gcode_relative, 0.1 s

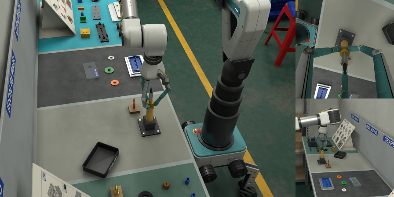R 420 177 135, 0 0 -100, 99 -16 0, 21, tips 0 -17 198, 14 8 199, -15 9 199. Camera 624 996 973, -17 -70 -69, -98 20 3

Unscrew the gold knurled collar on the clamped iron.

G91 G1 X0.0 Y0.0 Z0.0 A-0.2 B0.0 C3.9 S8.1
M100 (thumb) 0.0 -8.6 2.5
M100 (index) 11.5 6.5 4.5
M100 (middle) -11.5 7.5 4.5
